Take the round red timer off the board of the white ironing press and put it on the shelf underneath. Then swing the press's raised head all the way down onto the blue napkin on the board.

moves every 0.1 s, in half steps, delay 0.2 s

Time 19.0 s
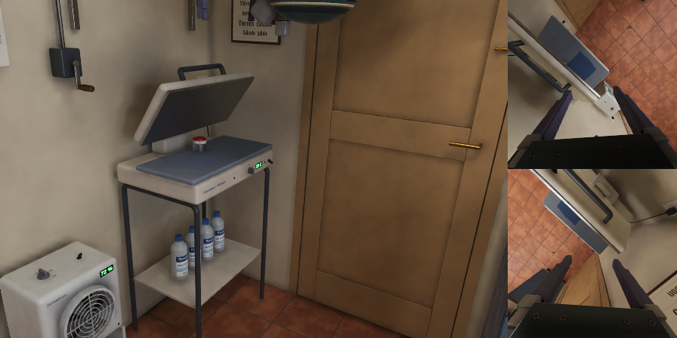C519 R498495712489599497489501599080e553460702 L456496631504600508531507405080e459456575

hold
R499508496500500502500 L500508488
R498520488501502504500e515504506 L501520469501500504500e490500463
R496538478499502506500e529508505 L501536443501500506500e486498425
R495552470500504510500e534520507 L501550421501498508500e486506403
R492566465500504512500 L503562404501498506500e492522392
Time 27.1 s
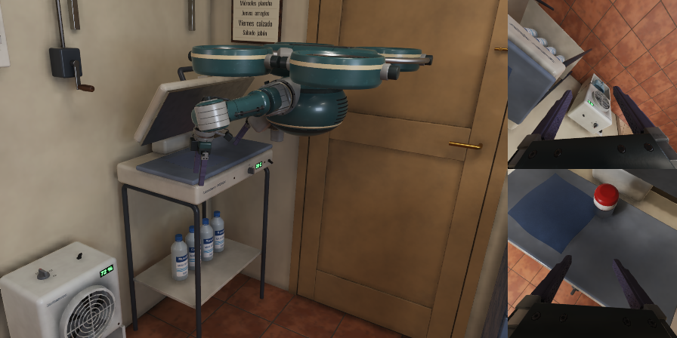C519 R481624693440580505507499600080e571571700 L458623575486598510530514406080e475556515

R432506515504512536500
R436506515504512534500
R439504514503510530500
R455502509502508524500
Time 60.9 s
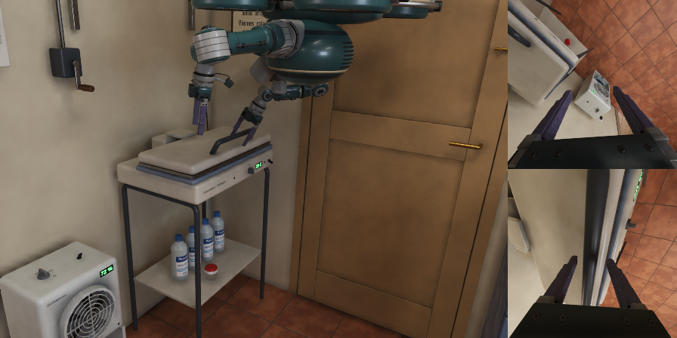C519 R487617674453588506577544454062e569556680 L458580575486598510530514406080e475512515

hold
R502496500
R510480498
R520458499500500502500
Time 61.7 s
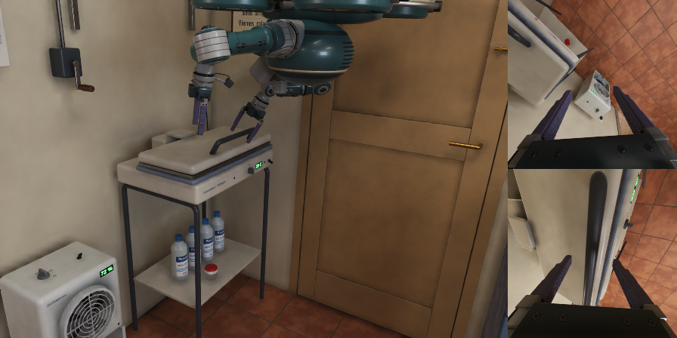C519 R491608673452588506576545454080e575552684 L458580575486598511530514406080e475512515

R543438479
R533458480
R520478489
hold
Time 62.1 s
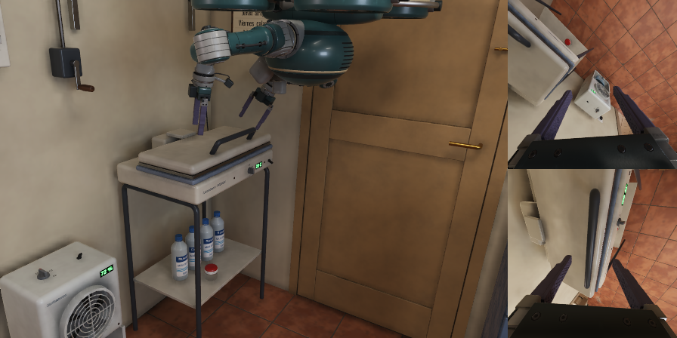C519 R500594670452587507576546454080e580547688 L458580575486598511530514406080e475512515

hold
hold
hold
hold
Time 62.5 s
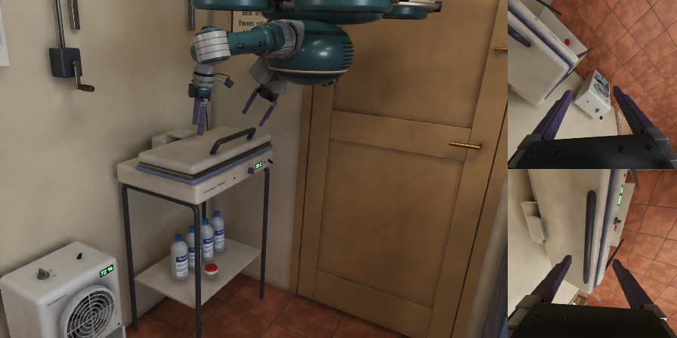C519 R502592669452587506576545454080e581546688 L458580575486598510530514406080e475512515

hold
hold
hold
hold
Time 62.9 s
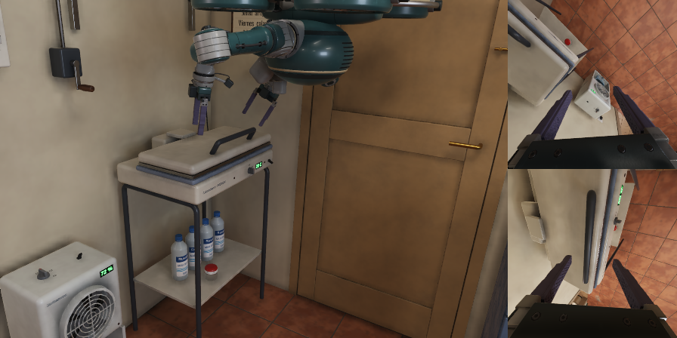C519 R502592669452587506576545454080e581546688 L458580575486598510530514406080e475512515

hold
hold
hold
hold
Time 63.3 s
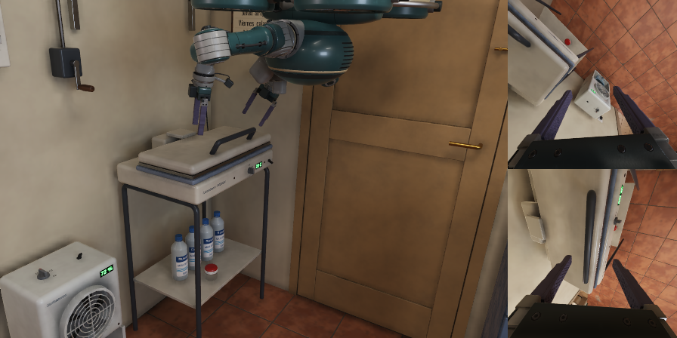C519 R502592669452587506576545454080e581546688 L458580575486598510530514406080e475512515

done
